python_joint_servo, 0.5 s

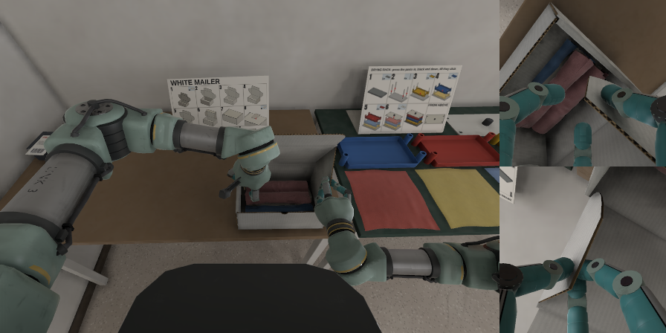R joints 40 50 -94 129 -11 -104 44, 478 -221 202, 98 -4 -17, 5 100 2, 4, tips 0 -17 144, 4 -4 145, -6 -3 145. L joints 82 12 -98 108 -152 107 138, 473 0 200, 30 5 -95, 25 96 13, 40, tips 0 28 146, 24 -14 147, -24 -14 146. Torso joints 493. Base. Head 0 50. Camera 102 -1 724, 64 0 -77, 0 -100 0
right.servo_j([0.692, 0.871, -1.642, 2.252, -0.186, -1.823, 0.769])
right.gripper.move(0.004)
right.move_thumb(0.000, -0.017, 0.144)
right.move_index(0.004, -0.004, 0.145)
right.move_middle(-0.006, -0.003, 0.145)
left.servo_j([1.433, 0.215, -1.709, 1.878, -2.650, 1.873, 2.403])
left.gripper.move(0.040)
left.move_thumb(0.000, 0.028, 0.146)
left.move_index(0.024, -0.014, 0.147)
left.move_middle(-0.024, -0.014, 0.146)
torso.move(0.493)
base.move(0.000, 0.000, 0.000)
head.move(0.001, 0.872)

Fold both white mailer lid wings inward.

right.servo_j([0.692, 0.869, -1.643, 2.243, -0.188, -1.816, 0.772])
right.gripper.move(0.020)
right.move_thumb(0.000, -0.003, 0.137)
right.move_index(-0.023, -0.013, 0.125)
right.move_middle(0.021, -0.012, 0.125)
left.servo_j([1.450, 0.213, -1.712, 1.886, -2.639, 1.885, 2.390])
left.gripper.move(0.069)
left.move_thumb(0.000, 0.047, 0.146)
left.move_index(0.039, -0.022, 0.146)
left.move_middle(-0.039, -0.022, 0.146)
